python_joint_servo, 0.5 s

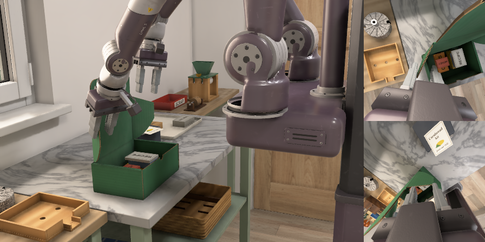R joints -2 32 7 97 12 39 27, 509 -144 245, 10 14 -99, -55 -82 -17, 42. L joints -2 -5 72 78 51 14 -70, 485 136 189, 43 -20 -88, -41 -91 1, 35. Torso joints 776. Base. Camera -186 1024 503, 43 -87 -26, -90 -44 -2
right.servo_j([-0.034, 0.555, 0.129, 1.684, 0.214, 0.673, 0.467])
right.gripper.move(0.042)
left.servo_j([-0.028, -0.094, 1.260, 1.364, 0.884, 0.240, -1.217])
left.gripper.move(0.035)
torso.move(0.776)
base.move(0.000, 0.000, 0.000)

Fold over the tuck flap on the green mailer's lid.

right.servo_j([0.071, 0.622, 0.045, 1.690, 0.563, 0.716, 0.611])
left.servo_j([0.124, -0.181, 1.513, 1.133, 1.173, 0.481, -1.820])
left.gripper.move(0.029)
base.move(0.000, 0.000, -0.001)
